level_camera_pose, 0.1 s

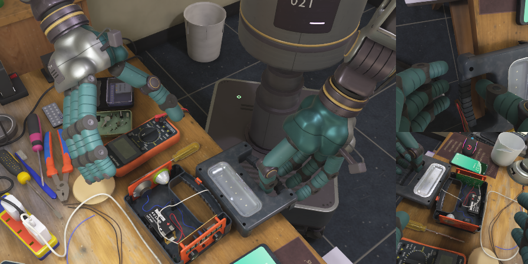R -112 606 501, 52 67 -53, -59 -16 -79, 196, tips 0 -114 232, 37 111 235, 0 111 234, -37 111 235. L 201 751 492, -31 94 -14, -85 -34 -39, 48, tips 0 40 232, 37 -37 234, 0 -36 234, -37 -36 235. Camera 767, 1 76 65, 100 -1 0
R472651375552567447441484421196t500500500i500500500m500500500r500500500 L550688373469594486415466461048t500500500i500500500m500500500r500500500

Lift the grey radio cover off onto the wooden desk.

Rt500501500i500501500 L550685373469594486415466461048t500501500r500500499
